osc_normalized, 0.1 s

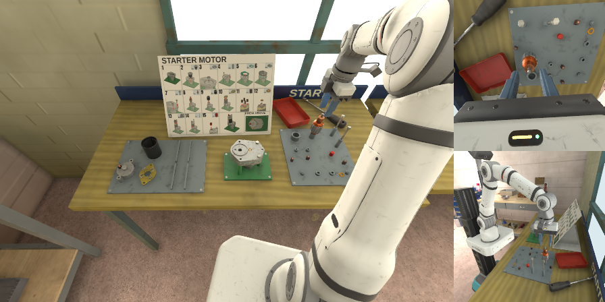R 602 -41 147, 0 0 -100, -96 -27 0, 37. Camera -3 167 605, 60 14 -79, 23 -97 0

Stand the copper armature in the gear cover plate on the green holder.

[0.001, -0.001, -0.021, 0.000, 0.000, 0.000, 0.32]
